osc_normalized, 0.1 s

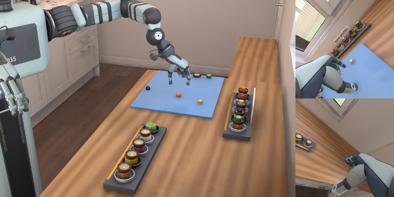R 511 -234 285, 0 0 -100, 100 0 0, 81, tips 13 -10 103, 18 89 104, 3 90 105, -11 90 102. L 452 467 93, 0 0 -100, -82 -57 0, 36, tips 12 -6 105, 12 -73 105, 5 -36 62, -8 -34 55. Base. Camera 1221 -558 639, -61 66 -43, 74 67 0

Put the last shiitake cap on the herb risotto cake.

[0.000, 0.002, 0.000, 0.000, 0.000, 0.000, -1.00, 0.000, 0.000, 0.000, 0.000, 0.000, 0.000, 0.000, 0.000, 0.000, 0.000, 0.000, 0.000, -0.051, 0.145, 0.000, 0.002, -0.004, 0.056, 0.11, 0.000, 0.000, 0.000, 0.000, 0.000, 0.000, 0.000, 0.000, 0.000, 0.000, 0.000, 0.000, 0.000, 0.000, 0.000]
